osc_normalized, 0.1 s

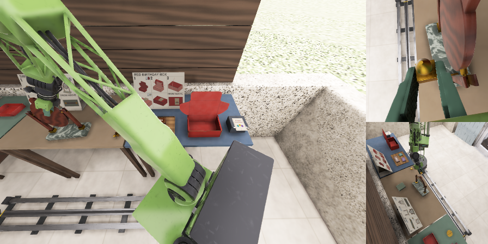R 899 155 252, 42 39 -82, 68 -73 0, 26. Base. Camera -16 131 758, 36 -54 -76, -83 -56 0

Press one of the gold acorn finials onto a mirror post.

[0.000, 0.000, 0.000, 0.000, 0.000, 0.000, 1.00, 0.000, 0.000, 0.000]
